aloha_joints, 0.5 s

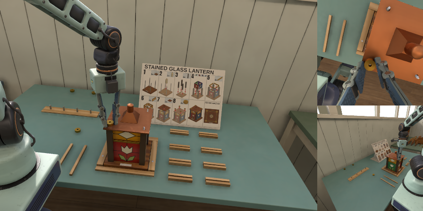R joints -25 -13 -65 131 -15 55 116, 240 -223 213, 0 -1 -100, 54 -84 1, 25. Torso joints 357. Base. Camera -375 -400 657, 86 2 -51, 7 -99 8
[-0.435, -0.232, -1.135, 2.293, -0.259, 0.957, 2.029, 0.18, 0.357, 0.000, 0.000, 0.000]

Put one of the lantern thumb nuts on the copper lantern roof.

[-0.435, -0.231, -1.139, 2.288, -0.258, 0.961, 2.024, 0.29, 0.357, 0.000, 0.000, 0.000]
